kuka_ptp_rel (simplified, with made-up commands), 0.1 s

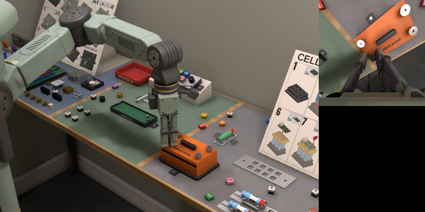R joints 7 103 85 108 76 91 -60, 444 -415 73, -1 0 -100, -82 -57 0, 24. Torso joints 563. Base. Camera -648 -953 856, 78 40 -49, 43 -90 -5

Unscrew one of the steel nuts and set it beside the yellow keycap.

PTP_REL {A1 0.08, A2 -1.15, A3 -0.76, A4 0.21, A5 1.04, A6 0.96, A7 12.30}
